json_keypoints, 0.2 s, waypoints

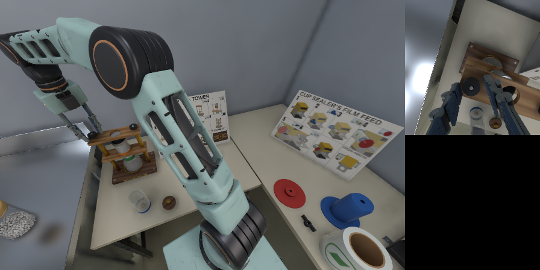R 535 273 285, 0 -1 -100, 44 -90 1, 41. Base. Camera -9 96 669, 61 -34 -71, -48 -88 0
{"arm": {"points": [535.5, 274.5, 404.7, 522.0, 300.6, 284.4, 548.9, 246.1, 284.9]}, "base": [0.0, 0.0, 0.000]}

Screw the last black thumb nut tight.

{"arm": {"points": [535.8, 275.5, 403.7, 517.7, 299.7, 283.6, 552.4, 249.8, 283.7]}, "base": [0.0, 0.1, 0.000]}
